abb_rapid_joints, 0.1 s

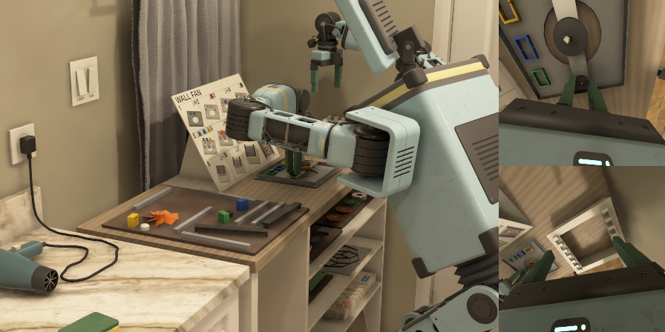R joints 148 26 -102 43 -74 105 -163, 659 -314 214, 0 0 -100, 0 -100 0, 110. L joints 130 20 -93 99 96 -88 -19, 492 42 36, 0 0 -100, -99 13 0, 24. Torso joints 302. Base. Camera -960 1743 706, 66 -69 -28, -72 -69 0
T_ROB_R: MoveAbsJ [147.7,26.2,-101.9,43.4,-74.4,104.8,-163.0], vmax, fine, tool0;
T_ROB_R: g_MoveTo 110.0;
T_ROB_L: MoveAbsJ [130.4,19.9,-93.1,98.7,96.3,-88.2,-19.0], vmax, fine, tool0;
T_ROB_L: g_MoveTo 23.7;
Set_torso [302.4];
Set_base [0.0,0.0,0.0];

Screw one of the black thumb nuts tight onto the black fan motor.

T_ROB_L: MoveAbsJ [129.3,19.8,-92.2,98.5,95.8,-88.8,-46.0], vmax, fine, tool0;
T_ROB_L: g_MoveTo 0.0;
